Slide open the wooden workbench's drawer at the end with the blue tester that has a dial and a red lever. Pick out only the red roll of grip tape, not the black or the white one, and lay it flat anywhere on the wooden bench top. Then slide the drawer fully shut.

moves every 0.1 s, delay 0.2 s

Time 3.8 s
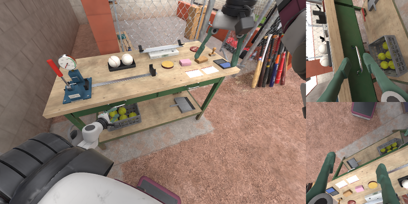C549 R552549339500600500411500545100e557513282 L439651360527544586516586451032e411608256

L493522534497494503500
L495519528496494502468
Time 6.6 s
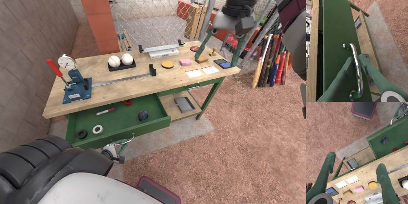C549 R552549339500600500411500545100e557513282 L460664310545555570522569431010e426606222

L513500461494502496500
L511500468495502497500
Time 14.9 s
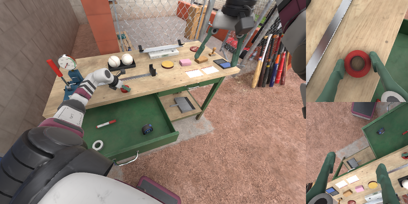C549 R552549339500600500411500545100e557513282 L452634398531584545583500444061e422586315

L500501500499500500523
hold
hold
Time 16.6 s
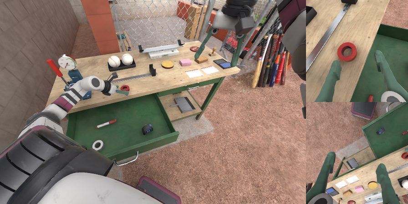C549 R552549339500600500411500545100e557513282 L451627382546571553579495439080e405585300

L512513453503505490460
L511514452503504491460
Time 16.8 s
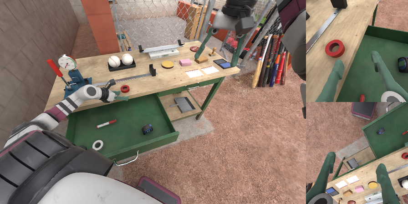C549 R552549339500600500411500545100e557513282 L454629371554565553575491434064e399586291

L510514452503503492460
L510512452502502492460
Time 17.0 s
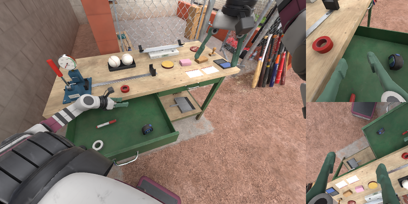C549 R552549339500600500411500545100e557513282 L456631360560560553572487432046e397588282

L511510451502502492467
L511508451502501493500
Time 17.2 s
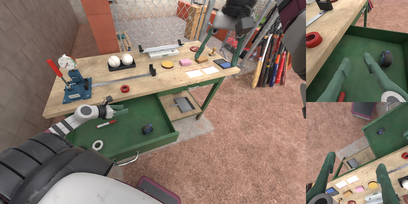C549 R552549339500600500411500545100e557513282 L458634349565555553570485430028e396591272

L510507451502501493500
L510505451502501493500
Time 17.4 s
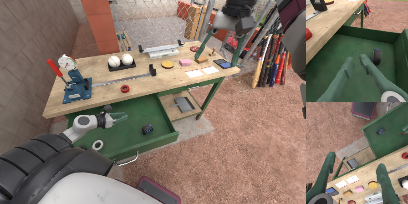C549 R552549339500600500411500545100e557513282 L460637338568550553568482429010e396593261

L510504451502500494500
L509503450502500494500
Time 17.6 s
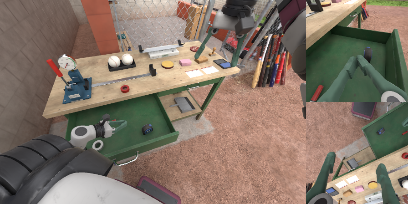C549 R552549339500600500411500545100e557513282 L462638327571546554567479429000e399596249

L509502450502500494500
L508502450503499494500
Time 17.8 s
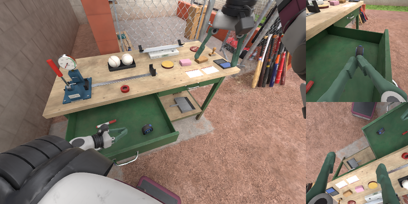C549 R552549339500600500411500545100e557513282 L464639317572542555567477429000e403597236

L507503450504498493500
L505511456504496492500
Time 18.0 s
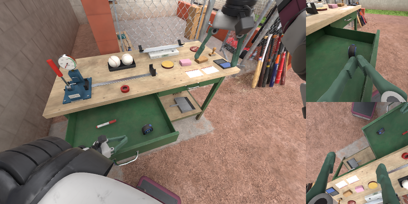C549 R552549339500600500411500545100e557513282 L466639308573539556567476429000e410596224

L501523467505495492500
L498529481505494494500
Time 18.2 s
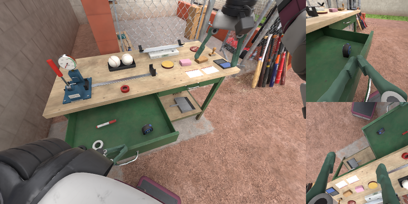C549 R552549339500600500411500545100e557513282 L467639297574533559567475430000e420594212

L495528496505494495500
L494522504504496496500
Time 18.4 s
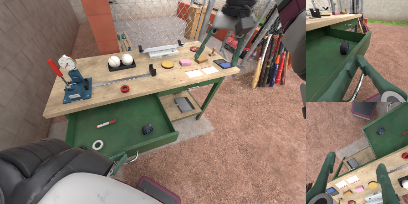C549 R552549339500600500411500545100e557513283 L467645289572525565570474433000e429594207

L495514507502497498500
L497507506501498499500
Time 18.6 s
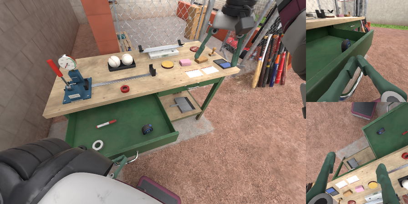C549 R552549339500600500411500545100e557513283 L466650288570520569571474435000e433597208

L499503502
hold
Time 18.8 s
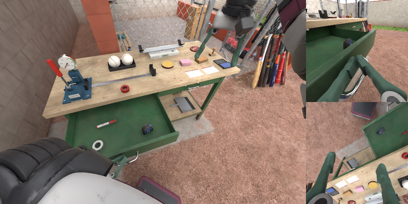C549 R552549339500600500411500545100e557513282 L465653290568517571573473437000e434600210

hold
hold
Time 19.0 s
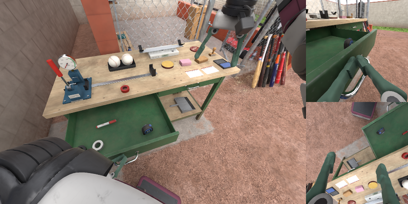C549 R552549339500600500411500545100e557513282 L465654290568517571573473437000e434601211

L498501507
L496501514501499499500
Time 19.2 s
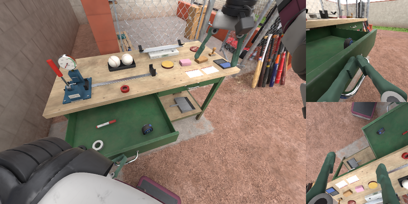C549 R552549339500600500411500545100e557513282 L464654290568517571573473437000e434600211

L493501524501498499500
L489502534501498499500
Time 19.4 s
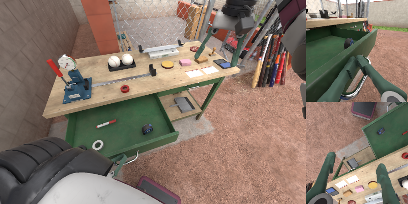C549 R552549339500600500411500545100e557513282 L464654291568517571573474437000e433601212

L485503544502497499500
L483504551502496499500
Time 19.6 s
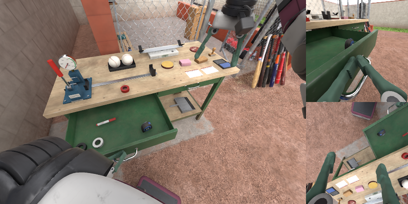C549 R552549339500600500411500545100e557513283 L463654296567516572573474437000e431603215

L482504554501495499500
L482503554501495498500
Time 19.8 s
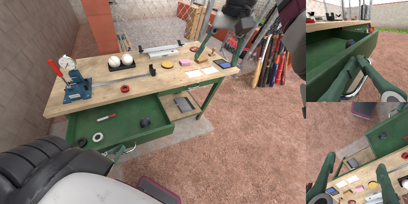C549 R552549339500600500411500545100e557513283 L459655307566513574575475438000e428606221

L482501553501495499500
L482501553501495499500
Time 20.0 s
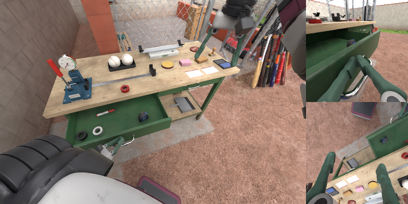C549 R552549339500600500411500545100e557513283 L456655318563512576576474441000e425609229

L482500553501494499500
L482500553500494500500
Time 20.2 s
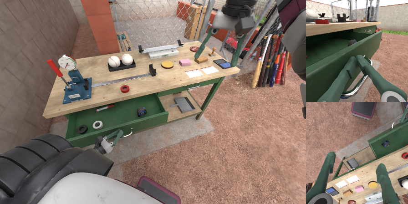C549 R552549339500600500411500545100e557513283 L452655330561511579578474443000e423611237

L482500553500494500500
L482500553500493500500
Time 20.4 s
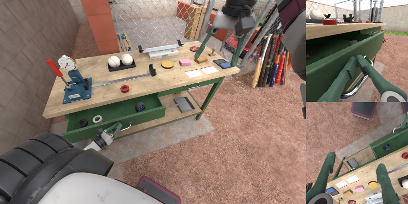C549 R552549339500600500411500545100e557513283 L448655341557510581580474446000e422613246

L482500552499493500500
L482501551499492500500
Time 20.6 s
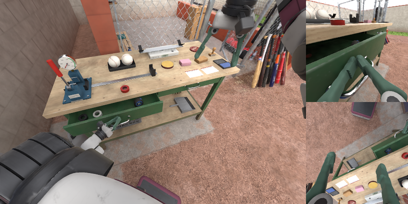C549 R552549339500600500411500545100e557513283 L444655353554509584583474450000e421615256

L482501550499491500500
L483502547498491500500
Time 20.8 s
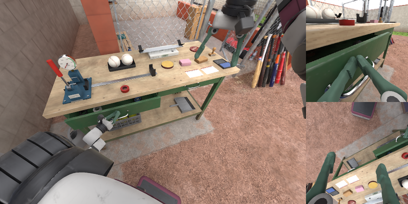C549 R552549339500600500411500545100e557513283 L441655361550510586585474453000e422615265

L485502539498492500500
L488502531498493499500
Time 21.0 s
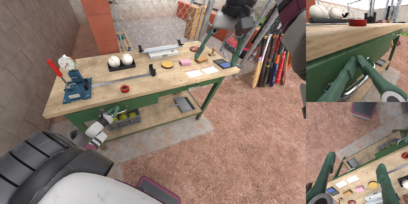C549 R552549339500600500411500545100e557513283 L437655375543510590588474461000e425615275

L492501521498494499500
L495500513499496499500
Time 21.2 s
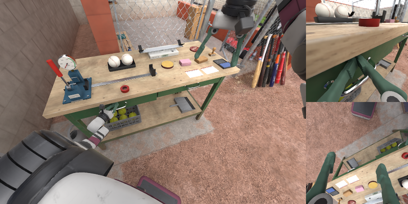C549 R552549339500600500411500545100e557513282 L434655383538511592590473466000e428614284

L498500506
hold
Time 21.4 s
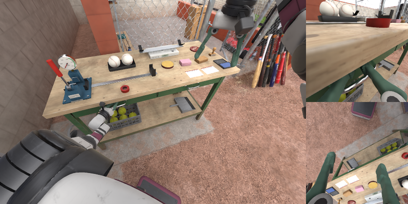C549 R552549339500600500411500545100e557513282 L433656387534512593591472470000e431612289

hold
hold
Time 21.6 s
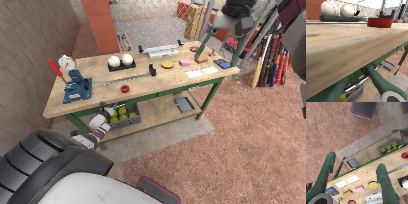C549 R552549339500600500411500545100e557513283 L433656388534512593591471471000e432612292

hold
hold
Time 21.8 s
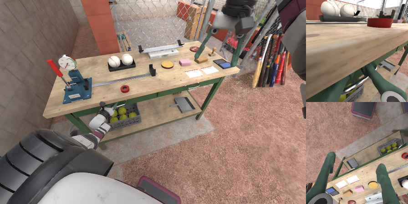C549 R552549339500600500411500545100e557513283 L433656388534512593591471471000e432612292

hold
L500500496500502499500
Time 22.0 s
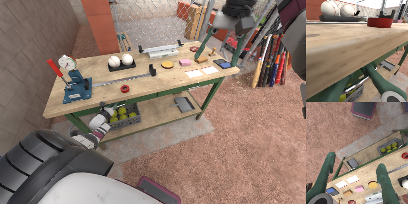C549 R552549339500600500411500545100e557513283 L433656388534512593591471471000e432612292

L502499488501505497500
L503499478501508495500
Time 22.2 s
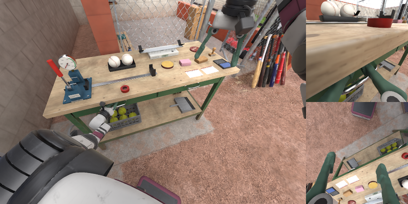C549 R552549339500600500411500545100e557513283 L432655388534512593591471471000e432612292

L504498470502510494540
L505498463502510493540
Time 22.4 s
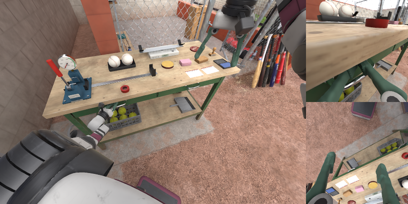C549 R552549339500600500411500545100e557513282 L433655383538510592589469466000e431612288

L506499460501510493540
L506500463502509495540
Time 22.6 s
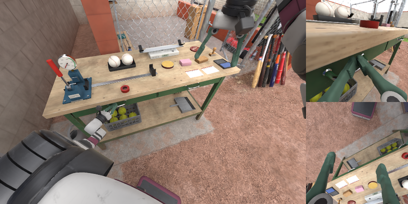C549 R552549339500600500411500545100e557513282 L434655377545507589584465460000e428613285

L505501469502507496540
L504501476501504497540
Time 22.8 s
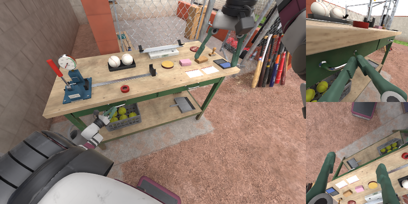C549 R552549339500600500411500545100e557513282 L435655368552505585580461454001e425614279

L504501483501503498540
L503500490501502499540
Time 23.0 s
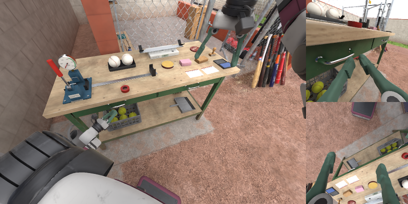C549 R552549339500600500411500545100e557513282 L436655362555502583577460450016e424614275

hold
hold
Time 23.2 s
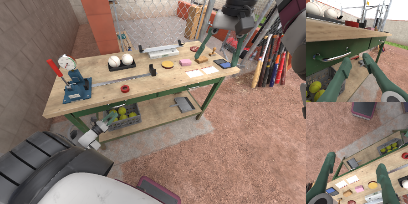C549 R552549339500600500411500545100e557513282 L437656358557501582575459448034e424615272

hold
hold
